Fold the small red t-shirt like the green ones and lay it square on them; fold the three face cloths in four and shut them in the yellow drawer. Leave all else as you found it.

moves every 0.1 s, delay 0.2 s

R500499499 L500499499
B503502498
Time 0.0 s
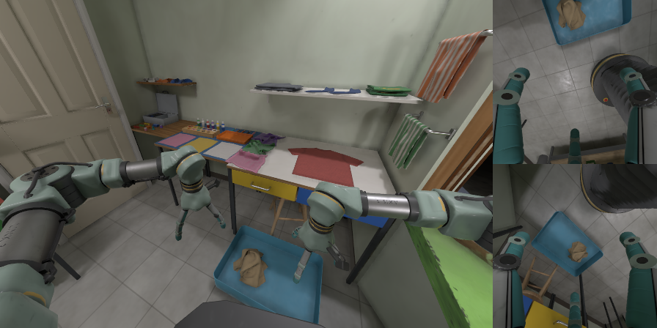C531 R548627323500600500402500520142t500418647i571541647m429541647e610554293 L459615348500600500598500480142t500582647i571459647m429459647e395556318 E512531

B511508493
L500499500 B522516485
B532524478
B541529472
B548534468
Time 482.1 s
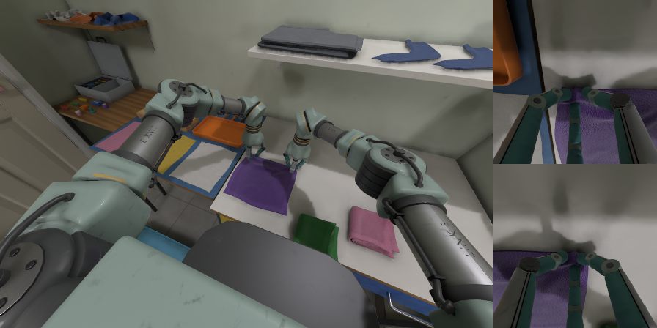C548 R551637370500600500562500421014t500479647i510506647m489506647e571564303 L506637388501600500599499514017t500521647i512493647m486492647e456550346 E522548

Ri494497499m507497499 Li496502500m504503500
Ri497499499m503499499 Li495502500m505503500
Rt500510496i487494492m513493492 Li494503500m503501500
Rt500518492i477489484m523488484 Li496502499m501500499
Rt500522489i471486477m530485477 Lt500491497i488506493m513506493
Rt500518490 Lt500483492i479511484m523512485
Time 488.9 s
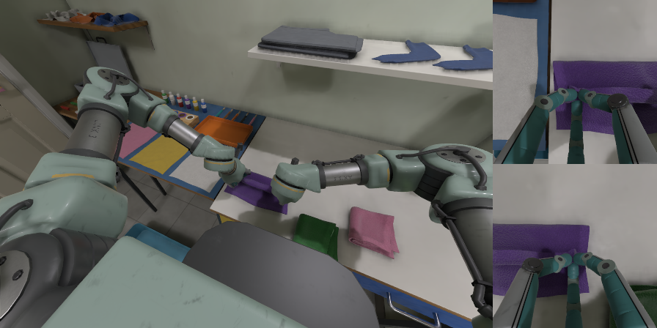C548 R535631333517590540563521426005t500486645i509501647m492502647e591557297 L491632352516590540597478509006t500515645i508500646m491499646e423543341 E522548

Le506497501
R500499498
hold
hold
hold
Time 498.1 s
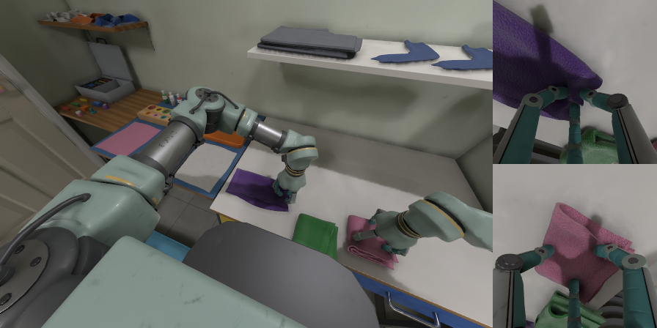C548 R599634295506598517463518409071t500456646i536520647m461521647e640560235 L537637334500600500579500562020t500517647i517490647m485491647e472553344 E522548

R491501480m500504500 Lt500494500i498501499m506504499
R491501479i502504500 Lt500493499m506504499
R491502479i502504501 Lt500497498i496502498m503502498
R492501480i502504501 Lt500489494i486509493m513508492
R492501482i502504501m500503500 Lt500482489i476514485m522514484
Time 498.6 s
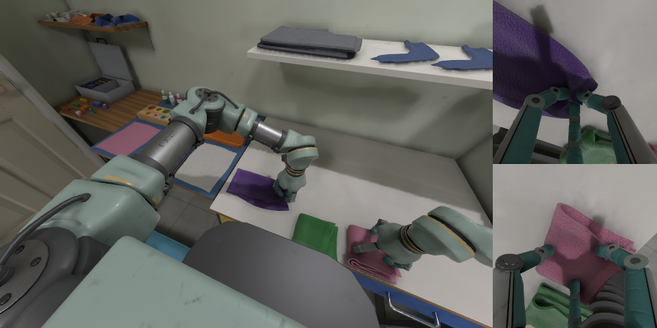C548 R596634288506598517463518409072t500456646i537522646m461522647e641560231 L537636334500600500579500561013t500512648i515491647m488493648e472553344 E522548

R493501484m500503501 Lt500477486i472517480m527516479
R494501487
R496501490
Ri502503501 Lt500480488
hold
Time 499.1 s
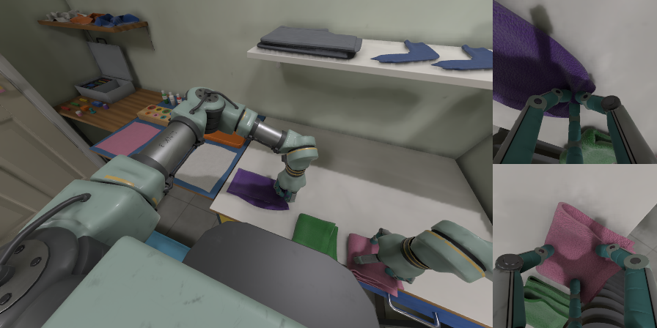C548 R593634281506598517463518409072t500456646i538522647m462522647e641561227 L537637334500600500579500561005t500509646i511493646m491494646e472553344 E522548

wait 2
R499497497m499503500 L497499500
R499492497 L496496500
R499485498 L495492500
R499480499i501502500m499501500 L495489501m525515481
R499477501i501500500m500499500 L494487501
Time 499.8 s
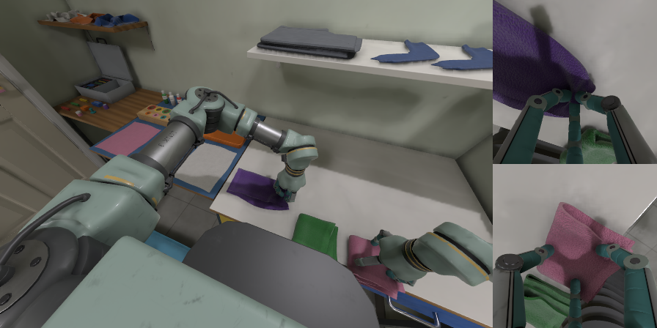C548 R593633280506598516463517409073t500456646i539523647m462523647e642560226 L537636334500600500579500561005t500509646i511493646m491494646e471553344 E522548

R500478503499500500500i499498499m500498499e501486503 L493487502
R501480508497500501500i499497499 L492488502
R501482512495500502500m501498500 L491489503
R501483515494500502500i499499500 L489490503
R502484517494500502500 L488490504
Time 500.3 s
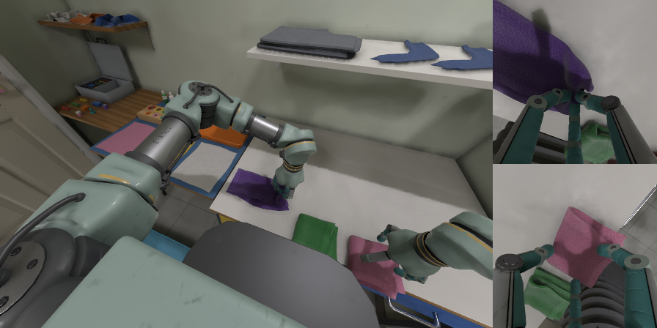C548 R593625281506599515463516408073t500456646i539523647m462523646e642555227 L534632335500600500579500561005t500509646i510493646m491494646e469549345 E522548

R503484518494500502500 L488490504
R503485517494500502500 L489490504
R502486515495500502500 L490491503
R502488513496500502500 L491493502
R501490510497500502500 L493494501
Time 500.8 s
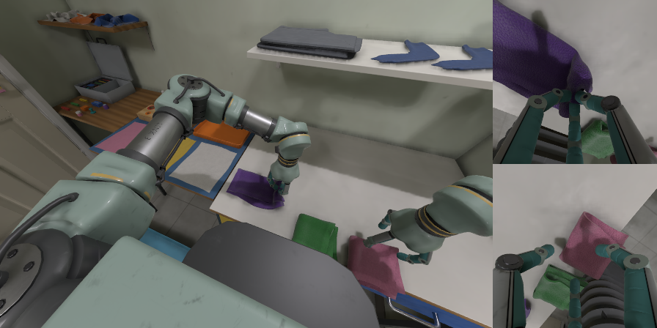C548 R594618288502600505463506407072t500456646i538522647m462522647e641551234 L530628337500600500579500562005t500509646i510493646m491494646e464546345 E522548

R500493506498500501500 L495496501
R499495503 L497497501
hold
hold
hold
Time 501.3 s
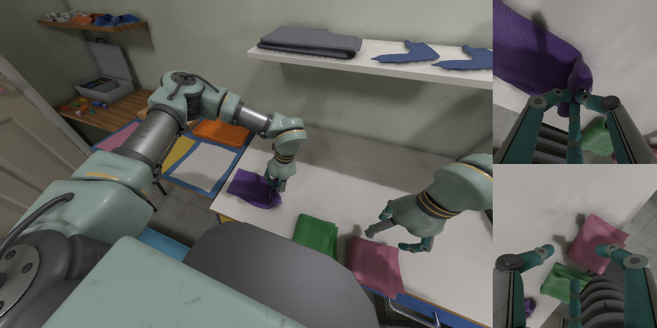C548 R595614292500600500463500407072t500456646i538522647m462522647e640549238 L527626338500600500579500561005t500509646i510493646m491494646e461545345 E522548

R499499499 L495498500500500498500
L491496502499500496500
L485494505498500494500
L481493507497500492500
L480493507496500491500
L479493507496500491500
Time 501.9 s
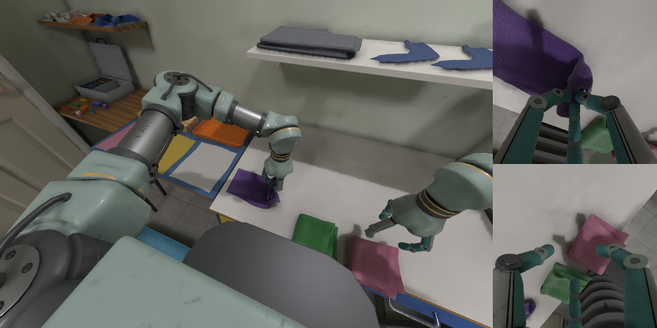C548 R595614292500600501463501407072t500456646i538522647m462522647e640549238 L525625339504600499579498561005t500509646i510493646m491494646e456545346 E522548

L480494507496500491500i475515482
L480495507496500491500
L480498507496500491500
L479500508496500490500
L479502508496500489500
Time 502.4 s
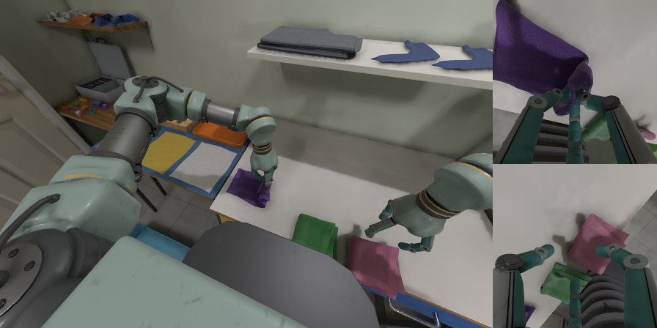C548 R595614292500600501463501407072t500456646i538522647m462522647e640549238 L517622342518598493578491562005t500509646i510493646m491495646e438548345 E522548

L479503508496500489500
L480503507496500489500
L480504507495500490500
L481506507496500490500
L481508507496500490500
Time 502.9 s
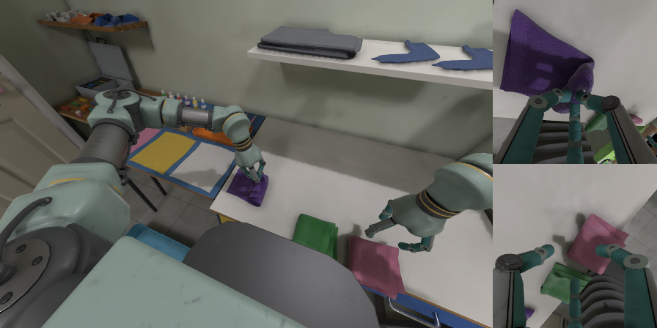C548 R595614292500600501463501407072t500456646i538522647m462522647e640549238 L508623346534593487576482563005t500509646i510493645m491495646e421554341 E522548

L482510506496500491500
L483510505496499492500
L486510505497500493500
L487509504498500493500
L491506503498500495500
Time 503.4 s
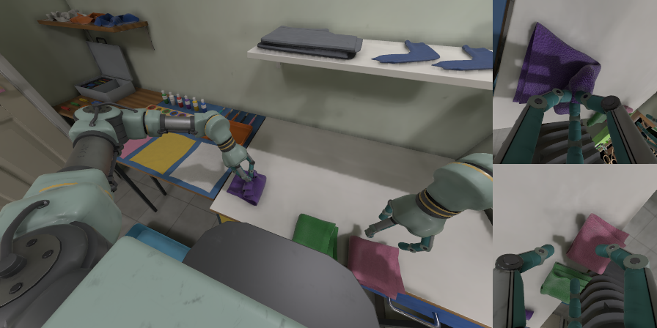C548 R595614292500600501463501407072t500456646i538522647m462522647e640549238 L500627349547586481573475564005t500509646i510493645m491495646e409560335 E522548

L493504502499499496500
hold
hold
hold
hold
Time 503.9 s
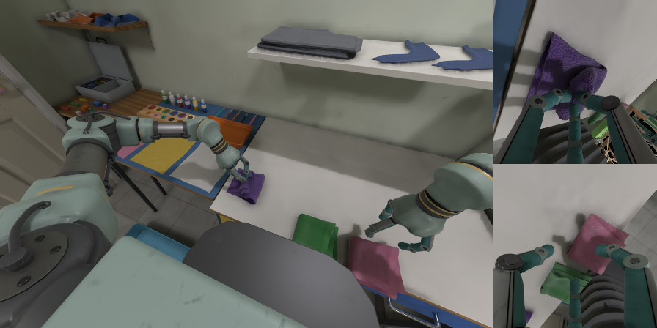C548 R595614292500600501463501407072t500456646i538522647m462522647e640549238 L497630351553582479570471565005t500509646i510493645m491495646e404564332 E522548

hold
hold
L500499498
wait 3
L499502499
L498505500
hold
L498501500
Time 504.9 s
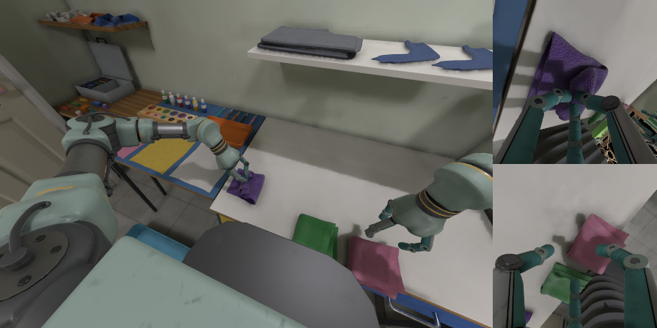C548 R595614292500600501463501407072t500456646i538522647m462522647e640549238 L497631350553582479570471565005t500509646i510494645m491495646e404564332 E522548

L499499499500501500500
hold
hold
L498498500
L496497501t500489492i484510489m516509488
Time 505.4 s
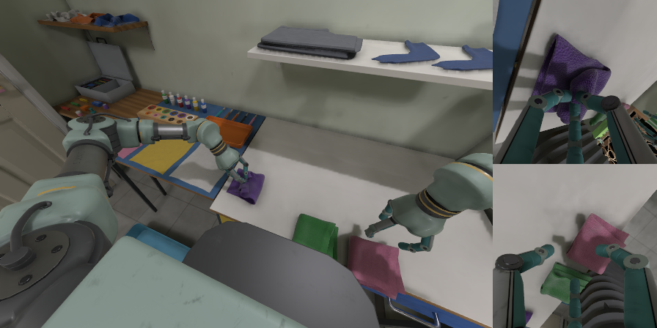C548 R595614292500600501463501407072t500456646i538522647m462522647e640549238 L496632351553582478571471565005t500509646i510493645m491495646e404565332 E522548

L494497502t500507498i502500498m498499497
L494497501t500519500i514492501m485491500
L494497501t500521501i516490502m482489501
L494496501t500517502i516491502m483489502
L494496502t500506501i507496501m492495501
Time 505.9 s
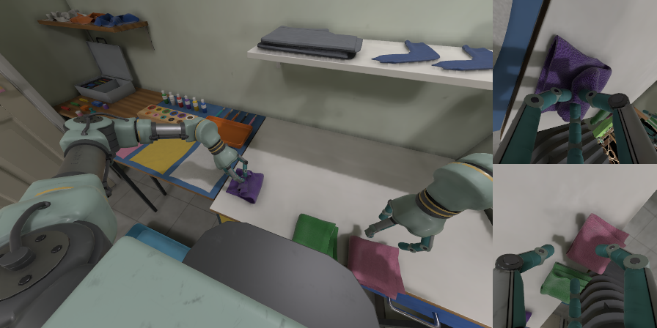C548 R595614292500600501463501407072t500456646i538522647m462522647e640549238 L494632351553582478571471565021t500520645i516491645m485492645e403564332 E522548

L494496502m498499500
L494497502
L495497501t500497499i496502499m503502499
Lt500494498i492505497m508505498
L498498500t500493498i491505497
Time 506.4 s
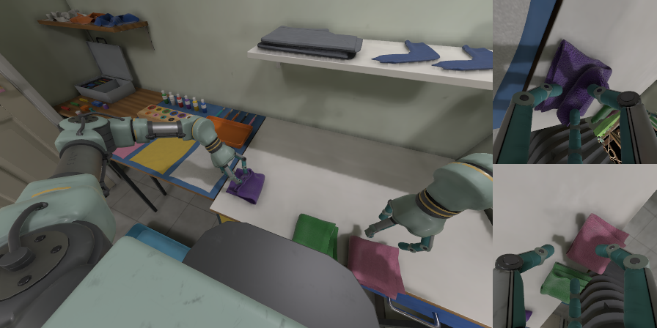C548 R595614292500600501463501407072t500456646i538522647m462522647e640549238 L492631352553582478571471565045t500530647i527485647m474485646e401564331 E522548

Lt500496499i495503499m505503499
Lt500499500i499501500m501501500
Lt500500501i501499501m499499501
L500498499t500501501i502499501m498499501
L497495500
L494491501i502499501
L490487502
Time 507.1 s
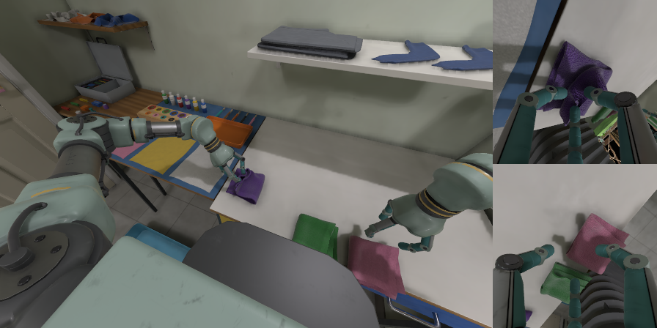C548 R595614292500600501463501407072t500456646i538522647m462522647e640549238 L491630353553582478571471565031t500525646i519489645m480488645e401563330 E522548

L489484503500499501500m499499501
L491483502501496506500t500505501i505497501m495497501
L496484500501494511500
L500486496502492515500e511481509
L503488495502491516500e516479512
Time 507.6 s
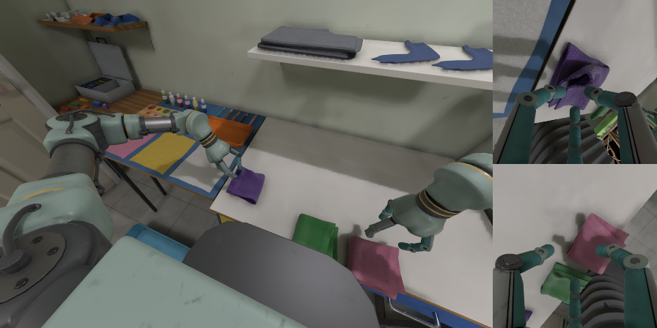C548 R595614292500600501463501407072t500456646i538522647m462522647e640549238 L487625354552583480570472566035t500526646i522487646m478487646e398560329 E522548

L504488495502490516500e517479512
L504488495502490516500e521483513
L503488495502491515500
L502490496502493513500
L502493496501495510500
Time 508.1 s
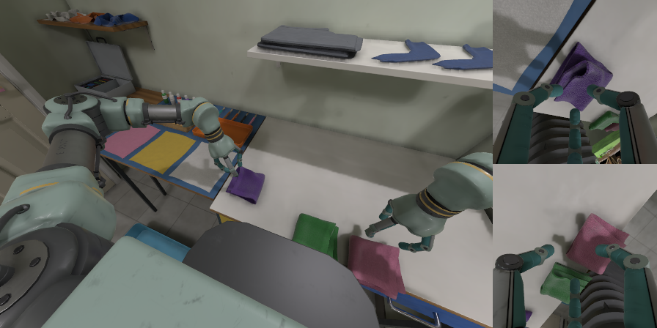C548 R595614292500600501463500407072t500456646i538522647m462522647e640549238 L487620353533594488565487575043t500530647i526485647m474485647e404551333 E522548

L501495498501496507500
L501496498
hold
hold
L499499499
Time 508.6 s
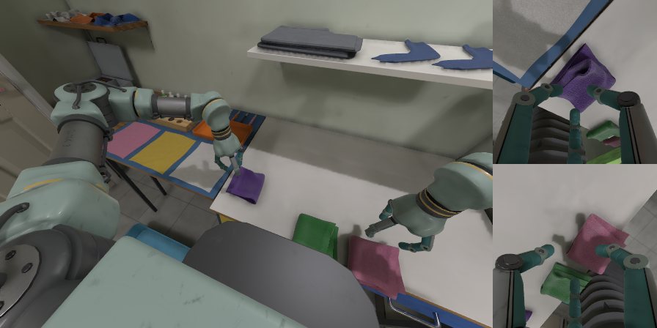C548 R595614292500600501463501407072t500456646i538522647m462522647e640549238 L488617352520598492560495580043t500530647i526485647m474485647e410547337 E522548

hold
L500499499500501500500t500504500i504498500m497498500
L502501499501504501500t500512500i511494500m489494500
L504502499502508502500t500517500i515492500m485492500
L507504499503513503500i512493500m488493500
L510506498504516504500
L511507498504518505500
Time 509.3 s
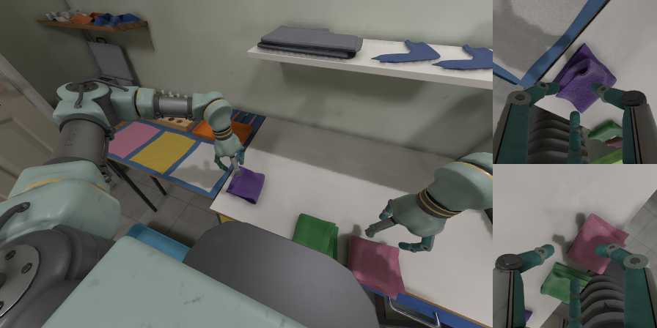C548 R595614292500600501463501407072t500456646i538522647m462522647e640549238 L488618352518598492563495577062t500540647i534481647m466481647e411546337 E522548

L511506498504518505500
L511506498504518505500
L511506498505519505500
L511507498505519505500
L510507498504519505500
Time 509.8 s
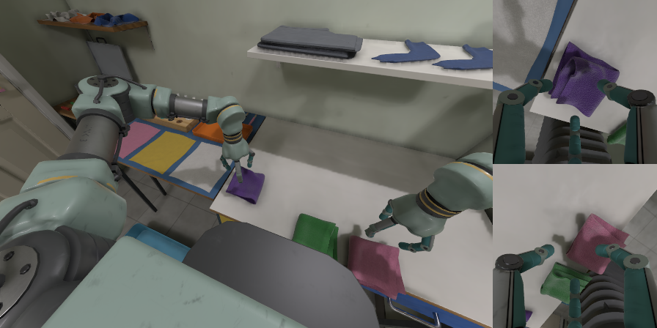C548 R595614292500600501463501407072t500456646i538522647m462522647e640549238 L493621352509599494582496557078t500547647i541477647m460477647e421545341 E522548

L510508498504518504500
L509510498503517503500
L507513497502516502500
L505515497501515501500
L503516497500512500500
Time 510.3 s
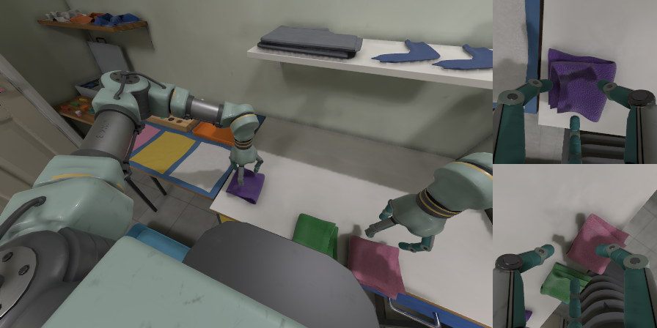C548 R595614292500600501463501407072t500456646i538522647m462522647e640549238 L498625352501600499595500531078t500547647i541477647m460477647e431544344 E522548

L502516498500508499500
L501515499
L500513499
L500509499
L499506499500500500500
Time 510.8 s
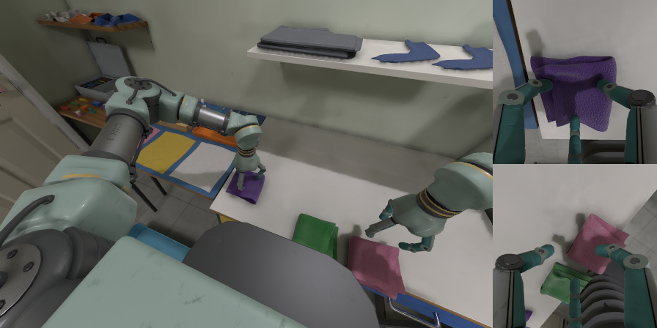C548 R595614292500600501463501407072t500456646i538522647m462522647e640549238 L499633351500600500599500514078t500547647i541477647m460477647e434548345 E522548

L499503499
hold
L499502499
hold
Li500501500
L499502498
L497502495
L496502490
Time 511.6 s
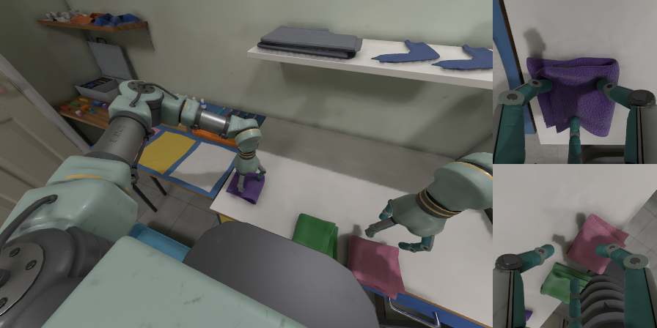C548 R595614292500600501463501407072t500456646i538522647m462522647e640549238 L500635351500600500599500514078t500547647i540476647m459476646e434550345 E522548

L494502483
L492502478m498500501
L490502476m497499501
L490502475m496499501
L490502475e497501499
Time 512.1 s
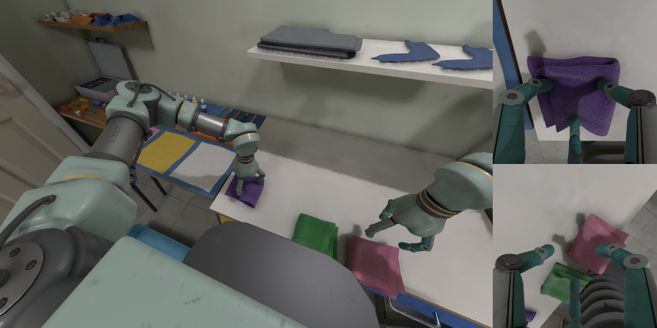C548 R595614292500600501463501407072t500456646i538522647m462522647e640549238 L498635346501600500599499514077t500548647i541477646m462478646e433550345 E522548

L490502475t500499500m495498501e498501500
Re500498501 L490502475i499499500e497500499
L490502475m495497500e498504499
L490502475e497505500
L490501476m495497500e497505500
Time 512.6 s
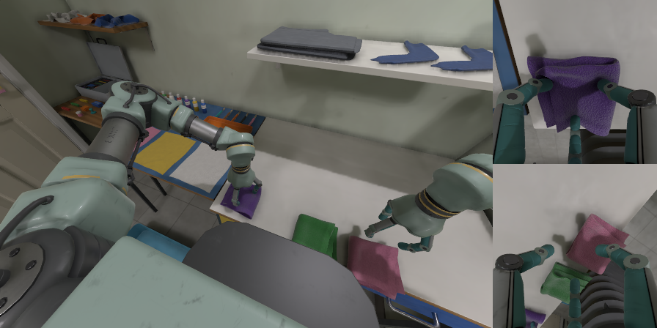C548 R595615292500600501463501407072t500456646i538522647m462522647e640549238 L495636337500600500599499514077t500548647i541477646m460478647e430550344 E522548

L491502478t500499500e499502499
L493502480m496497501e500505501
L494501484i499499501e501504500
L495501488t500499500
hold
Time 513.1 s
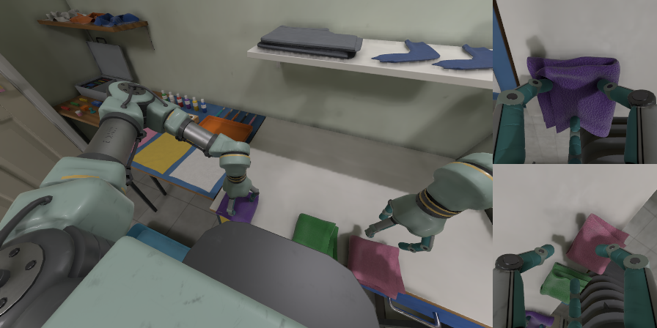C548 R595614292500600501463500407072t500456646i538522647m462522647e640548238 L492635326500600500599499514078t500547647i541477646m459476646e429550344 E522548

L497502496
Lt500499500m498499501
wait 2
L498501498i501500500m499500500
L498496498
L498490498
L498482499i500499499m499500500
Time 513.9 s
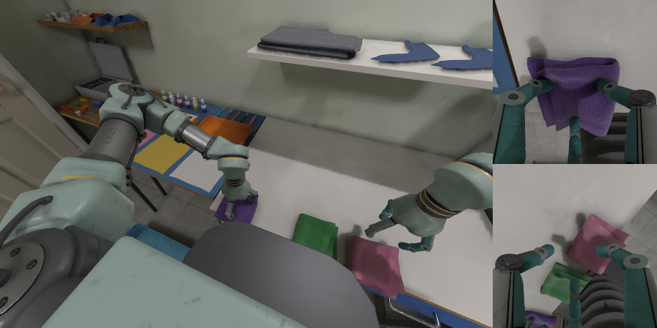C548 R595614292500600501463501407072t500456646i538522647m462522647e640548238 L491635324500600500599500514079t500547646i540476647m458476647e428551344 E522548

L498475501
L497473502500496500500i500500499m501501500
L494475505500492500500t500501500m502501500
L492478507500487500500i500501500
L489480509500484500500
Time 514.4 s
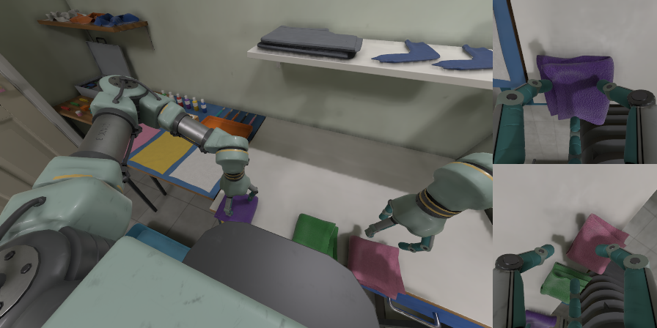C548 R595614292500600501463501407072t500456646i538522647m462522647e640548238 L491629324500600500599500514079t500546647i540476646m457476647e427545343 E522548

L489481510500482500500
L488481510500482500500
L488482510500483500500
L488482510500483500500
L490484509500484500500
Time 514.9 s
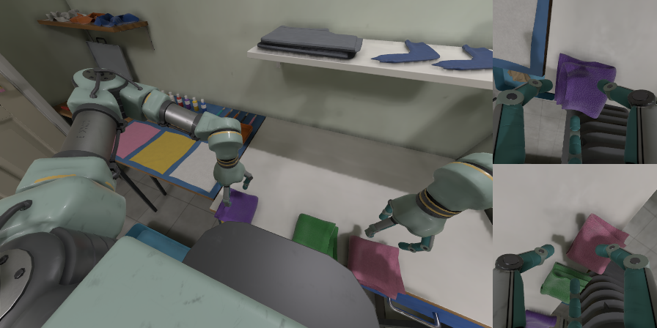C548 R595614292500600501463501407072t500456646i538522647m462522647e640548238 L486619329500600500592500539078t500547647i541477646m459477647e419541340 E522548

L491485507500486501500
L493488506500490501500
L495492504500493500500
hold
hold
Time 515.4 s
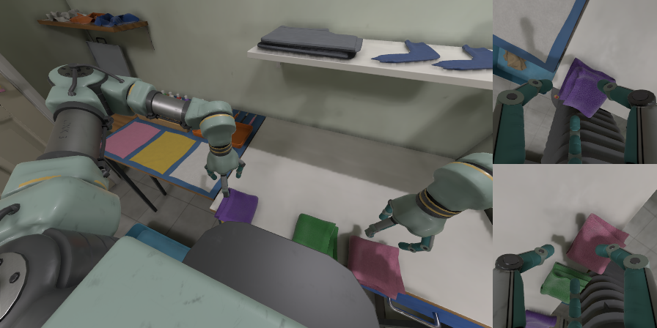C548 R595614292500600501463501407072t500456646i538522647m462522647e640548238 L482612333500600500581500559078t500547647i541477646m459477647e413538337 E522548

hold
hold
B496498500
B489493500
R500498498500500500500 B480488500
L500496495 B472483500
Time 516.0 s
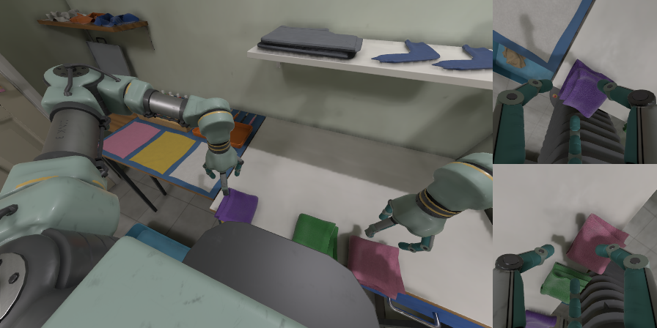C548 R595614292500600500463500407072t500456646i538522647m462522647e640548238 L481611333500600500579500562078t500547646i541477646m459477647e412538336 E522548

B465479500
B458475500
B453472501
B448469501
B444466500
